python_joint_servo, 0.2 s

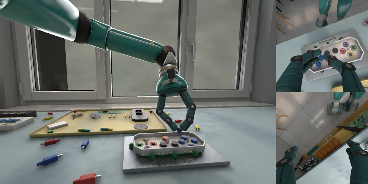R joints 137 102 -72 134 122 -100 -25, 347 -270 237, 0 0 -100, 0 100 0, 126, tips 0 -75 146, 12 74 147, -12 74 147. L joints 122 68 -96 99 -49 73 153, 454 121 68, -40 -33 -86, -34 92 -20, 7, tips 0 12 145, 12 -9 145, -12 -14 146. Torso joints 318. Base. Head 34 6. Camera 163 52 182, 82 56 -10, 56 -83 0
right.servo_j([2.390, 1.781, -1.263, 2.330, 2.137, -1.737, -0.436])
right.gripper.move(0.126)
right.move_thumb(0.000, -0.075, 0.146)
right.move_index(0.012, 0.074, 0.147)
right.move_middle(-0.012, 0.074, 0.147)
left.servo_j([2.130, 1.180, -1.667, 1.727, -0.859, 1.272, 2.675])
left.gripper.move(0.007)
left.move_thumb(0.000, 0.012, 0.145)
left.move_index(0.012, -0.009, 0.145)
left.move_middle(-0.012, -0.014, 0.146)
torso.move(0.318)
base.move(0.000, 0.000, 0.000)
head.move(0.598, 0.099)

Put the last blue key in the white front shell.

left.servo_j([2.117, 1.148, -1.678, 1.744, -0.876, 1.166, 2.799])
left.gripper.move(0.000)
left.move_thumb(0.000, 0.010, 0.144)
left.move_middle(-0.012, -0.010, 0.145)
